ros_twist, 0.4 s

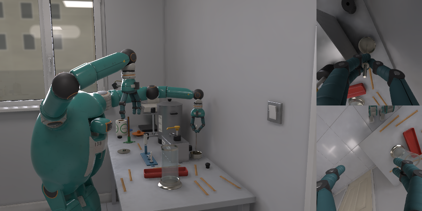R 391 -188 413, 2 -1 -100, 11 99 -1, 102, tips 0 -61 145, 12 58 147, -12 58 147. L 578 493 188, -1 0 -100, 100 0 -1, 0, tips 0 5 146, 12 -5 147, -12 -7 146. Base. Camera 840 -1266 614, -28 95 -15, 96 29 -2

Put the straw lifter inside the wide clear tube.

right_twist: {linear: {x: 0.030, y: 0.130, z: -0.120}, angular: {x: -0.01, y: -0.05, z: -0.40}}
right_gripper: {position: 0.075}
right_thumb: {thumb_x: 0.000, thumb_y: 0.019, thumb_z: 0.001}
right_index: {index_x: 0.000, index_y: -0.035, index_z: -0.014}
right_middle: {middle_x: 0.000, middle_y: -0.035, middle_z: -0.014}
left_twist: {linear: {x: 0.002, y: 0.000, z: 0.094}, angular: {x: 0.00, y: 0.00, z: 0.04}}
left_gripper: {position: 0.000}
left_thumb: {thumb_x: 0.000, thumb_y: 0.000, thumb_z: 0.000}
left_index: {index_x: 0.000, index_y: 0.000, index_z: 0.000}
left_middle: {middle_x: 0.000, middle_y: 0.000, middle_z: 0.000}
cmd_vel: {linear: {x: 0.000, y: 0.000}, angular: {z: 0.000}}
